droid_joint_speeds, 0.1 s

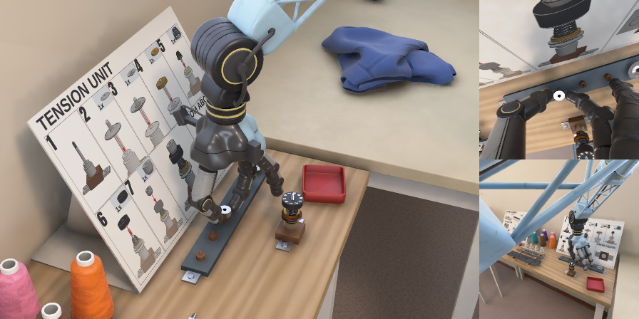R joints 43 59 51 102 120 -50 -23, 725 -81 39, 0 0 -100, -50 -87 0, 21, tips 0 -23 176, 30 99 174, 0 21 179, -30 98 174. Torso joints 480. Camera 532 808 778, 15 -80 -58, -98 -20 2

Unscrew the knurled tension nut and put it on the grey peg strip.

[0.00, 0.00, 0.00, 0.00, 0.00, 0.00, 0.00, 0.82, 0.000, 0.000, 0.000, 0.000, 0.000, 0.000, 0.000, 0.000, 0.000, 0.000, 0.000, 0.000, 0.000]
